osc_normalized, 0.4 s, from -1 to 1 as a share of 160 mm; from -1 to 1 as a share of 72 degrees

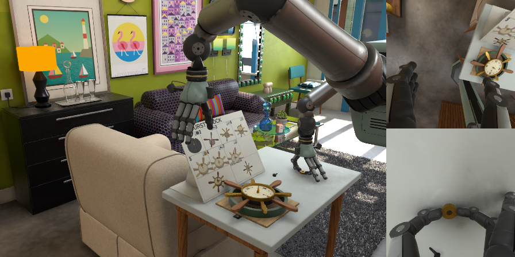R 405 -322 1, -5 2 -100, -94 33 5, 24, tips 0 -24 128, 23 100 131, 0 18 130, -23 98 133. L 478 364 351, 0 0 -100, 9 -100 0, 126, tips 0 76 145, 23 -74 147, 0 -74 147, -23 -74 147. Base. Camera -109 1091 640, 61 -74 -29, -77 -64 1

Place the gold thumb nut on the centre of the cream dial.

[0.002, -0.002, 0.018, 0.000, 0.000, 0.000, 0.86, 0.000, 0.000, 0.000, 0.000, -0.011, 0.003, 0.000, 0.000, 0.000, 0.000, -0.030, 0.024, 0.000, 0.000, 0.000, 0.000, 0.000, 0.000, -1.00, 0.000, 0.000, 0.000, 0.000, 0.000, 0.000, 0.000, 0.000, 0.000, 0.000, 0.000, 0.000, 0.000, 0.000, 0.000]
